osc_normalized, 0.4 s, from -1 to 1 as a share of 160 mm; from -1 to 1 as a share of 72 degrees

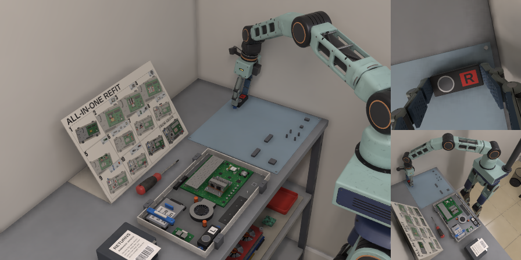R 657 -345 31, 17 0 -98, 3 -100 1, 75. Base. Camera -136 1072 1077, 47 -65 -60, -83 -56 -3

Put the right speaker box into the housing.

[-0.017, 0.028, 0.200, 0.000, 0.000, 0.000, 0.09, 0.000, 0.000, 0.000]
